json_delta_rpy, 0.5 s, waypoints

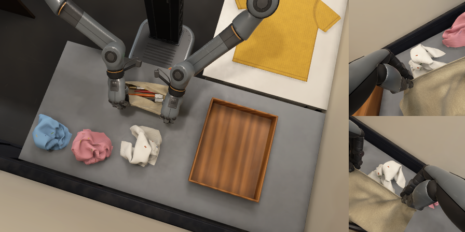R 593 80 131, 15 20 -97, 98 12 17, 0, tips 16 41 123, 24 49 125, 6 49 125, -13 48 121. L 594 240 113, 20 -15 -97, -97 -14 -18, 0, tips 17 -38 124, 24 -51 125, 6 -47 125, -13 -48 121. Base. Camera 787 349 1165, -19 -6 -98, -30 95 0

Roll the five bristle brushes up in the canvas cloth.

{"right": {"position": {"x": 23.4, "y": -0.3, "z": 1.5}, "rotation": {"roll": 0.1, "pitch": -1.6, "yaw": -4.6}, "thumb": {"thumb_x": 5.0, "thumb_y": 24.5, "thumb_z": -10.7}, "index": {"index_x": -1.0, "index_y": -16.7, "index_z": -7.0}, "middle": {"middle_x": 0.0, "middle_y": -9.2, "middle_z": -4.9}, "ring": {"ring_x": -0.5, "ring_y": 0.7, "ring_z": 0.0}}, "left": {"position": {"x": 33.9, "y": 0.1, "z": -6.1}, "rotation": {"roll": 0.6, "pitch": -1.2, "yaw": -5.2}, "thumb": {"thumb_x": 3.9, "thumb_y": -29.3, "thumb_z": -13.2}, "index": {"index_x": -2.0, "index_y": 18.5, "index_z": -8.8}, "middle": {"middle_x": 0.0, "middle_y": 7.6, "middle_z": -4.2}, "ring": {"ring_x": -0.5, "ring_y": -0.4, "ring_z": 0.0}}, "base": {"forward": 0.3, "left": 0.0, "turn_left": 0.0}}
